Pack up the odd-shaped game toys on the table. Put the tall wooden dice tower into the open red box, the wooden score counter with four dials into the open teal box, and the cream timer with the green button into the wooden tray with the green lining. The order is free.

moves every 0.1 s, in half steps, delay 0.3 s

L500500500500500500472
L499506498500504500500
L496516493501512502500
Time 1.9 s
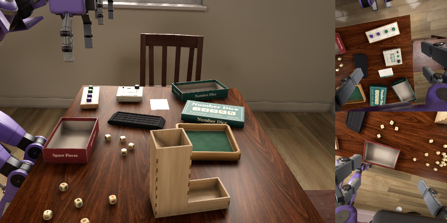C525 R440557449500600500509500400128e360497423 L436555566500600500491500600128e408509644

L493530485499524504500
L491544478500534506500
L488558475502542508500
L485566471503550510500
L484570469503552510500
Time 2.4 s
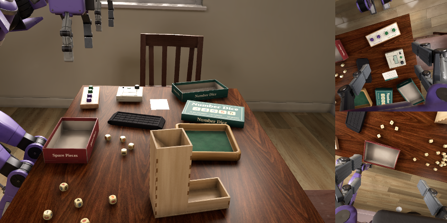C525 R440557450500600500509500400128e360497423 L435561563497600500508500600100e411512642

L483570467503552510500e534532462
L483570467505552509500
L485568467505552509500
L486570469506552506500
L486570469506554506500
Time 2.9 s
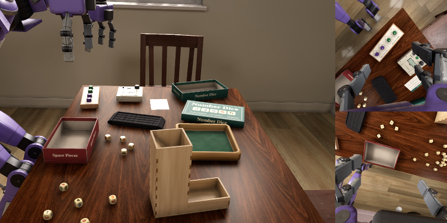C525 R440557450500600500509500400128e360497423 L430580554490599508555499583100e421522632

L484568469506554506500
L484568469508552504500e524532444
L487564471508548504500
L490558474508544504500
L491546480505534503500
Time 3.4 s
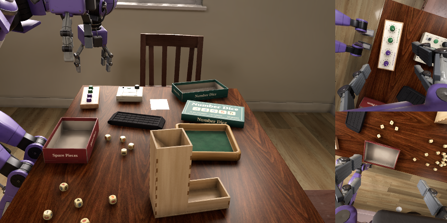C525 R440557450500600500509500400128e360497423 L426600546490597520589500545100e429533617

L493532485504524499500
L496518493502514499500
hold
hold
L500502500
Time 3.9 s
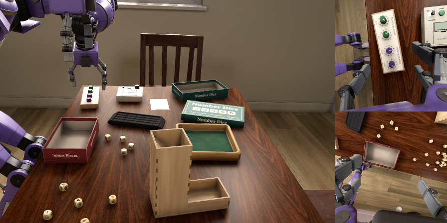C525 R440557449500600500509500400128e360497423 L424611541495596528599500517100e432540607

L500512500
L498524501
L500540500
L500550500
L498548501e501522497
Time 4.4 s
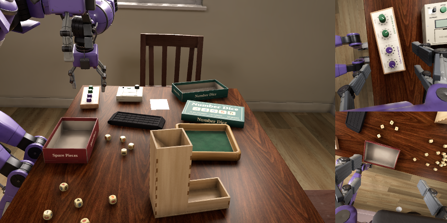C525 R440557449500600500509500400128e360497423 L424614541495596527599500517100e432541607

L498538501
L500530500
L501524502
L501514502
L500504500
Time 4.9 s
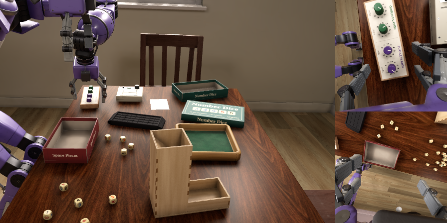C525 R440557449500600500509500400128e360497423 L423626541495596527599500517100e433548606

hold
L499500498500500500460
L500500500500500500460
L500500500500500500460
hold
L500500500500500500463
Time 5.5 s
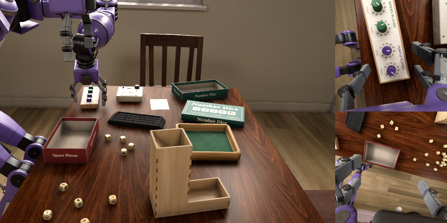C525 R440557449500600500509500400128e360497423 L424628541495596527599500517099e433549606

hold
hold
hold
hold
hold
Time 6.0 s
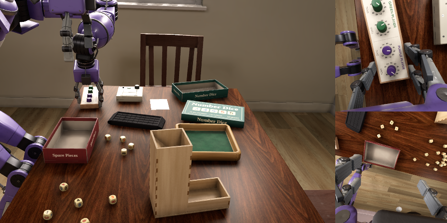C525 R440557449500600500509500400128e360497423 L424628541495596527599500517071e433549606

hold
L500484500
L500466500
L503440501
L509424503500504500500
L539432511500516500500
L570452524502528499500e493464519
L592474532503534501500e493476523
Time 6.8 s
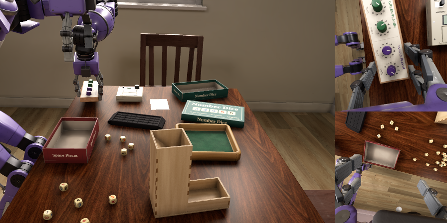C525 R440557449500600500509500400128e360497423 L425616541496596526599500515071e432542608

L599490534502538499500e493488525
L599500534500540500500e495498523
L601500533499540498500e495498518
L601498535501538497500e496498514
L601498535501538497500e496500514
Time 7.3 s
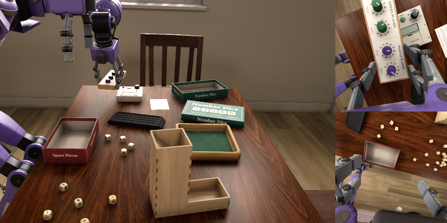C525 R440557449500600500509500400128e360497423 L449609549504596527598501482071e430537615

L601500533499540498500e496500514
L600502531499540498500e498500507
L603500533501540497500
L601500533501540497500
L601500533501540496500
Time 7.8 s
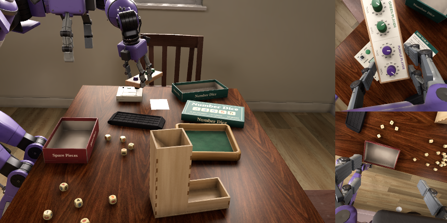C525 R440557450500600500509500400128e360497423 L477609559513596523584501446071e429537618

L603500533501540496500
L603502533501538497500e507512477
L599504529499538498500e507512470
L593506527501536496500e507518468
L581508525501532496500e509522462
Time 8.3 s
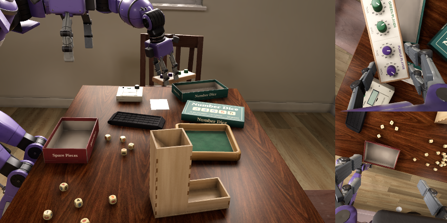C525 R440557450500600500509500400128e360497423 L505609568521597516558501419071e431541615

L562508518501524496500e509518462
L542506512501516496500e507512470
L520504504
hold
hold
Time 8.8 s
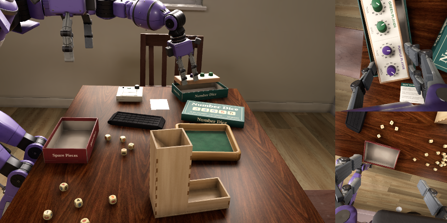C525 R440557450500600500509500400128e360497423 L524611575525596509534500406071e433546605

hold
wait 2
L500512500501502497500
L498526501
L498538501
L501540502
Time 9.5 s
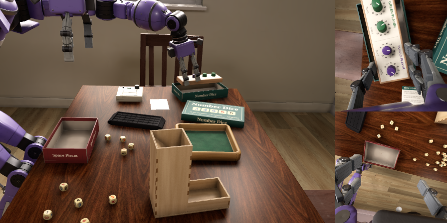C525 R440557450500600500509500400128e360497423 L525612575526596509534500406071e433547605

L500540500
L500534500
L500528500
L500520500
L500510500
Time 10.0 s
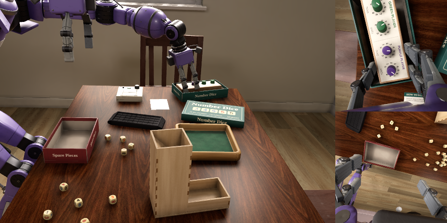C525 R440557450500600500509500400128e360497423 L525623575526596509533500406071e433553604

hold
hold
L500500500500502500510
L500500500500502500509
hold
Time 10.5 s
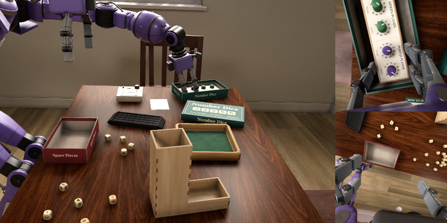C525 R440557449500600500509500400128e360497423 L525627575526596510533500406071e433554604

hold
hold
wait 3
R510504491501500497492 L500490500
R521508479500498494500 L500476500
R533516464501496489500e499504496 L500458500
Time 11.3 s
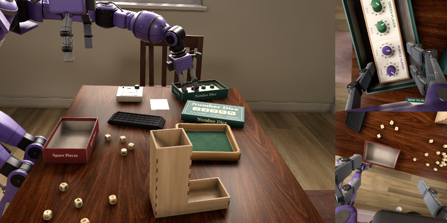C525 R440557450500600500509500400128e360497423 L525626575527596509532500405081e433554604

R546520452501496485500e499504498 L500444500
R557524442502496480500e502510493 L498428501e501456508
R564528436502496479500e506514492 L494424500e497452511
R566530431501496477500e509518489 L485428500e495456523
R567530433503496476500e512524486 L478444503
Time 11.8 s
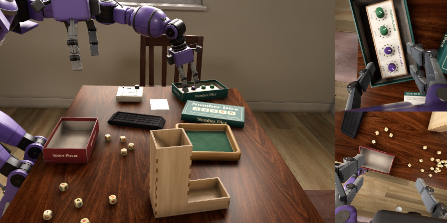C525 R449561441510600502511501401120e360500422 L525616575527596509532500405081e433547606

R567528433503496476500e515524489 L480458502
R569530432501496477500e519530488 L485476500
R569530432501496477500 L494490500
R569528432503496476500
R500500500500500500500 L500500500500500500500
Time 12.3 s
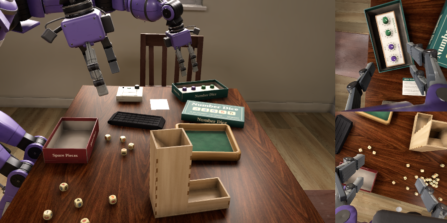C525 R467569422530595506515501401120e365507418 L520600575527596509532500405081e431538613

hold
hold
hold
hold
hold
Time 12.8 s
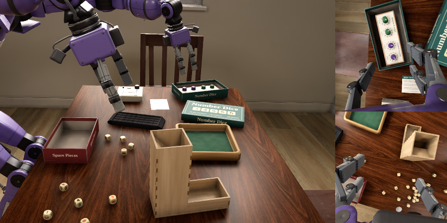C525 R473571417536593507517500401120e366510417 L520599576527596509532500405081e431538613

E509500
E531500
E552500
E558500
E543500
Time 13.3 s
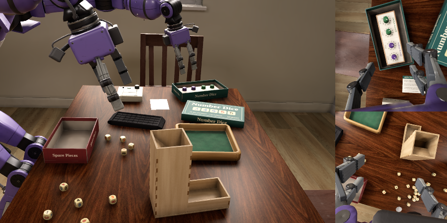C525 R473571416536593507517501401120e367510417 L520599576527596509532500405081e431538613

hold
hold
hold
hold
hold
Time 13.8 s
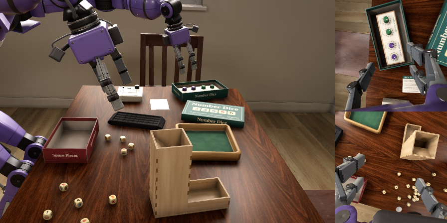C525 R473571416536593507517501401120e367510417 L520599575527596509532500405081e431538613

hold
R508504492500500498500
R517508481502498494500
R531514470501498490500
R542516458501498486500
R551520449503496484500
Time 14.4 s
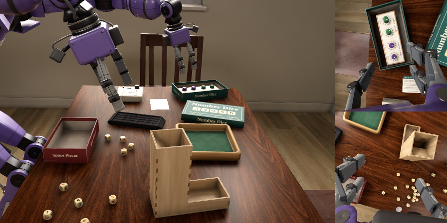C525 R475572414537592507517501402120e367511416 L520599575527596509532500405081e431538613

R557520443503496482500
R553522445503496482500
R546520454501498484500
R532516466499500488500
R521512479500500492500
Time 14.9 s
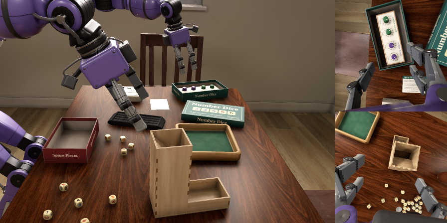C525 R488578401550586512521501402120e375524413 L520599575527596509532500405081e431538613

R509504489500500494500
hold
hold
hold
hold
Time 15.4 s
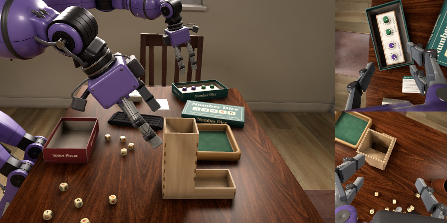C525 R493580395556582513522500402120e378529413 L520599575527596509532500405081e431538613

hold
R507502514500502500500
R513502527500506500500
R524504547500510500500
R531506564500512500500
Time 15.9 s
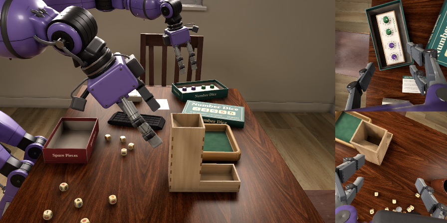C525 R494580396556582512521500402120e378529413 L520599575527596509532500405081e431538613

R538508576500516500500
R540510580500518500500
R539520564500514500500
R540530542500508500500
R537542520
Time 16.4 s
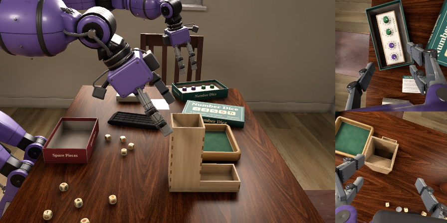C525 R502582414557582504508500400120e383534413 L520599575527596509532500405081e431538613

R534548506
R528542503
R524534501500502498500
R520526499
R514522499
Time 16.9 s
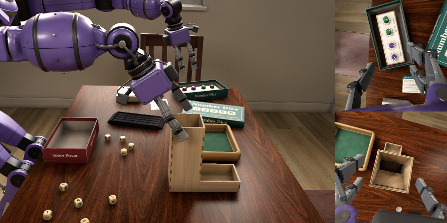C525 R512593420557582502504500400120e393545417 L520599575527596509532500405081e431538613

R508512502
hold
hold
R498500500500500500460
R500500498500500500460
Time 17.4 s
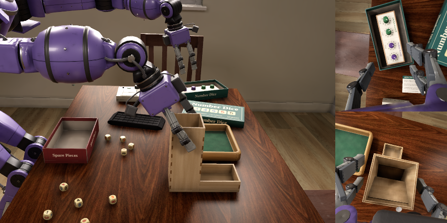C525 R516598420557582502503500400120e396549418 L520599575527596509532500405081e431538613

R500500500500498500460
hold
R500500500500500500460
R500500500500500500470
hold
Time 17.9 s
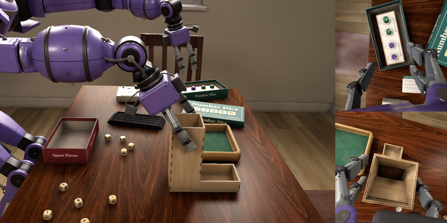C525 R516598420557582502504500400090e396549418 L520599575527596509532500405081e431538613

hold
hold
hold
hold
hold
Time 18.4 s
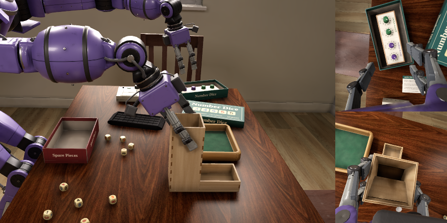C525 R516598420557582502504500400080e396549418 L520599575527596509532500405081e431538613

R500486500
R500470500
R500444498e504478502
R494428500500498500500e498470500
R472426509500486498500e475460489
R447438521500472498500
R427460526500462500500
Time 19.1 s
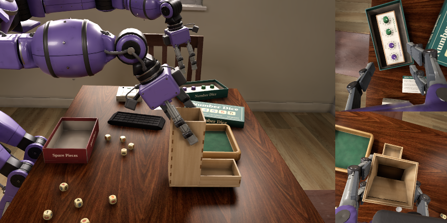C525 R516589420557582502505500400080e396545418 L520599575527596509532500405081e431538613

R415480530500456502500
R412494533502454502500
R412498533502454500500
R412498533500454500500
R411498531498454502500
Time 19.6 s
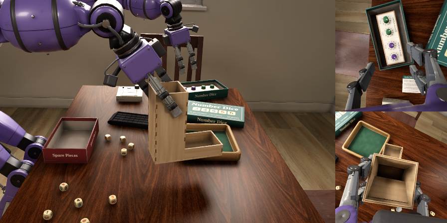C525 R498578427554582520535500406080e379529413 L520599575527596509532500405081e431538613

R409500531500452502500
R409500531500452502500
R409500531500454502500
R410500533500454502500
R410500533500452500500e464496496
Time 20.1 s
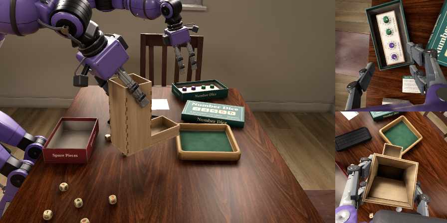C525 R474578435540582542572500431080e365510416 L520599575527596509532500405081e431538613

R409502531500452500500
R411504531502454502500
R411506531500454502500e472502497
R417506528500458502500e472504495
R429506524500462502500
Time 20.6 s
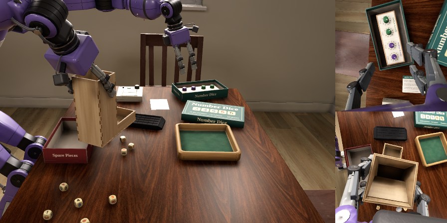C525 R449578444519582554595499468080e355507417 L520599575527596509532500405081e431538613

R447506517500472502500
R467506512502482502500
R484504505502490500500
R494502502
hold
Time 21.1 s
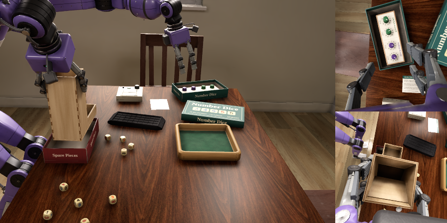C525 R431579450500582557600500501080e350506417 L520599575527596509532500405081e431538613

R500498500
R502500498
R502510498
R500522498
R500532500
